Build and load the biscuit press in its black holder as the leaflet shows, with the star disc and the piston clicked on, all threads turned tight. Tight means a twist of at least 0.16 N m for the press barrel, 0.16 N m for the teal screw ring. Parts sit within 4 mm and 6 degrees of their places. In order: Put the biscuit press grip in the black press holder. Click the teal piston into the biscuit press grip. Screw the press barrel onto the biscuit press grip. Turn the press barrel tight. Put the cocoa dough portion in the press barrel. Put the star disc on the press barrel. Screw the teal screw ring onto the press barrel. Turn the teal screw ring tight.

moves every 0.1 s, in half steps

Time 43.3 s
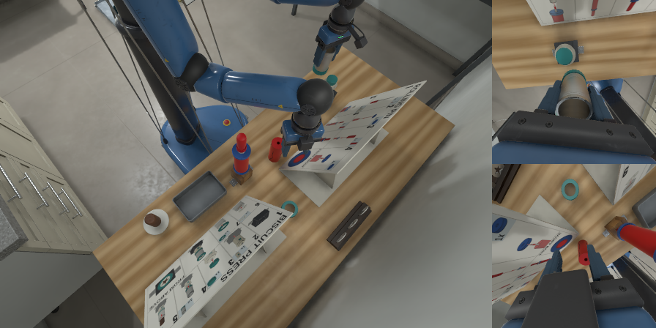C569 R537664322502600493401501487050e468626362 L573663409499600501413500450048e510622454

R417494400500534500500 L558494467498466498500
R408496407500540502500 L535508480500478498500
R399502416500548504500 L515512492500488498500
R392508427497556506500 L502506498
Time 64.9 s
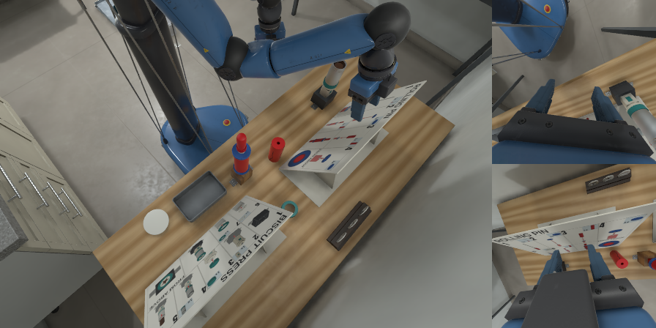C569 R580634337526596491426514434052e495614362 L525675420509599490598493518071e471628488

R493474390506522503500 L465472542515418524500
R494478413504518502500 L472476535514436518500
R496486445502510500500 L483484522509458509500
R499494478500504500500 L493494511505482505500
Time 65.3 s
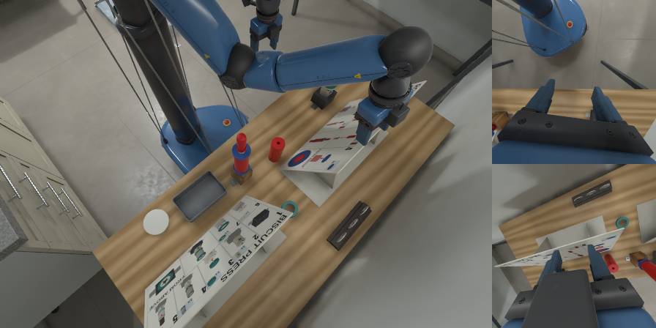C569 R579630321524597491419515443052e499610353 L520670426501600500582500557071e471628488

hold
L500500500500500500500
hold
hold
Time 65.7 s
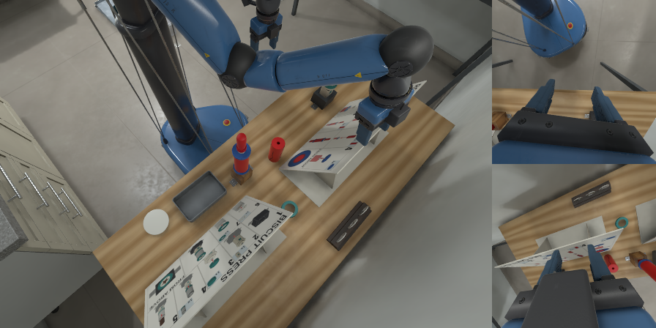C569 R579630321524597491419515443052e499610352 L520670426500600500582500557071e471628488

B501497498
B503487492
B506474483
B508461475
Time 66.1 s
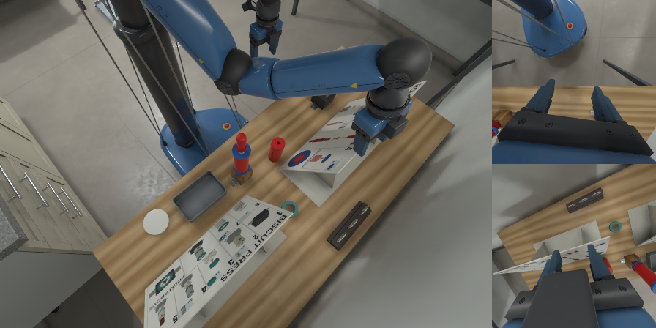C569 R574629310524597489417514446052e496610345 L519670417500600499584500554071e472628481

B510451469
B512444464
B512442462
B511443463
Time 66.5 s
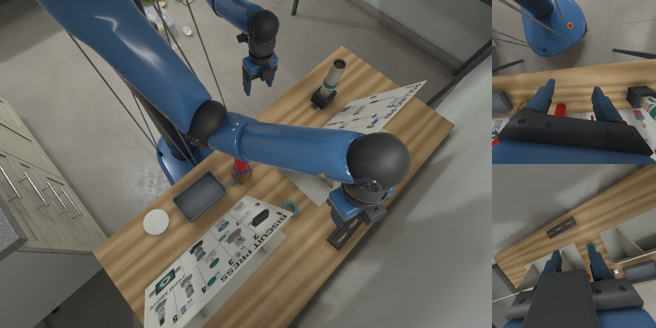C569 R556631268522597488411515456052e483610316 L513670381500600500590500544071e474628454

B510448465
B509456470
B507466477
B505478485
